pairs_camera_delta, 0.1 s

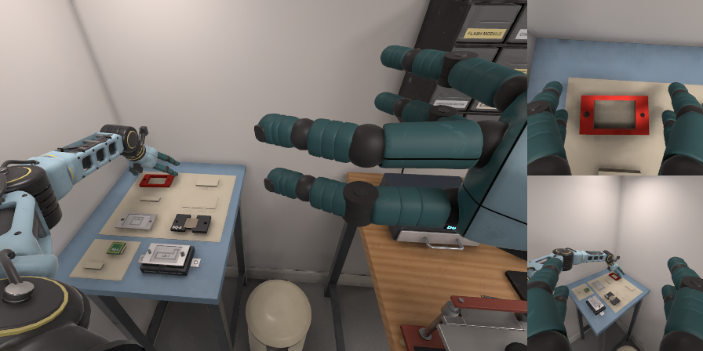R 59 -43 179, -68 -39 62, 72 -51 47, 112, tips 19 -66 131, 19 66 131, -19 66 131, -19 -66 131. L -360 -25 862, 1 31 95, 100 2 -2, 112, tips 19 67 131, 19 -66 131, -19 -66 131, -19 67 131. Base. Camera 581, 0 -77 -64

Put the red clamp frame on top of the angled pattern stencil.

R: rotation rx=+0.1 ry=+0.0 rz=+0.0 | L: position x=+0 y=+14 z=+11 rotation rx=+0.4 ry=-0.1 rz=-0.1 grip=-1 thumb thumb_x=+0 thumb_y=-1 thumb_z=+0 index index_x=+0 index_y=+1 index_z=+0 middle middle_x=+0 middle_y=+0 middle_z=+0 ring ring_x=+0 ring_y=+0 ring_z=+0 | base forward=+0 left=+0 turn_left=+0.0
